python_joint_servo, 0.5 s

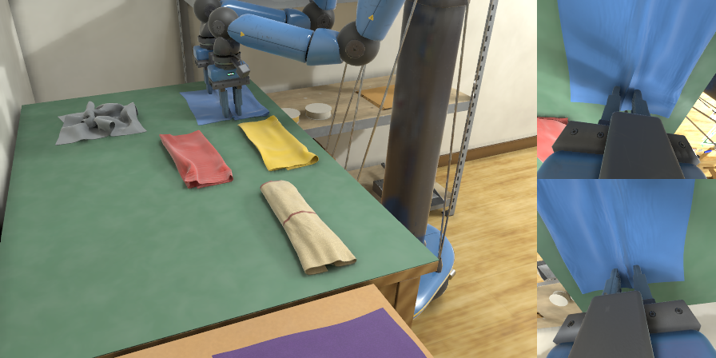R joints 5 -1 107 0 -107 -92, 416 -245 814, -2 0 -100, 100 -5 -2, 25. L joints -38 15 86 1 -103 -54, 424 -60 814, -3 0 -100, -100 4 3, 24. Torso joints 687. Base. Camera 763 1102 1312, -30 -81 -50, -93 36 -2
right.servo_j([0.088, -0.024, 1.866, -0.002, -1.867, -1.614])
right.gripper.move(0.025)
left.servo_j([-0.665, 0.261, 1.509, 0.020, -1.797, -0.945])
left.gripper.move(0.024)
torso.move(0.687)
base.move(0.000, 0.000, 0.000)

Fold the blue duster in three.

right.servo_j([0.091, -0.008, 1.843, 0.003, -1.884, -1.616])
right.gripper.move(0.009)
left.servo_j([-0.655, 0.275, 1.481, 0.035, -1.803, -0.952])
left.gripper.move(0.008)
